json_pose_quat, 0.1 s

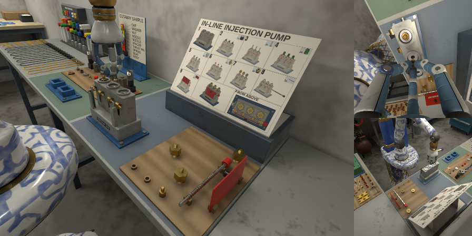R 411 103 1010, 1 0 -100, 67 -75 1, 5, tips 0 -11 146, 10 5 146, -9 5 146. Base. Camera 110 -453 1237, 63 56 -54, 69 -72 7
{"arm": {"position": [0.411, 0.103, 1.010], "rotation": [0.002, 0.934, 0.357, 0.003], "gripper": 0.005, "thumb": [0.000, -0.011, 0.146], "index": [0.010, 0.005, 0.146], "middle": [-0.009, 0.005, 0.146]}, "base": [0.000, 0.000, 0.000]}

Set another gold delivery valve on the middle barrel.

{"arm": {"position": [0.411, 0.103, 0.996], "gripper": 0.000, "thumb": [0.000, -0.005, 0.143], "index": [0.003, 0.002, 0.142], "middle": [-0.001, 0.001, 0.142]}}
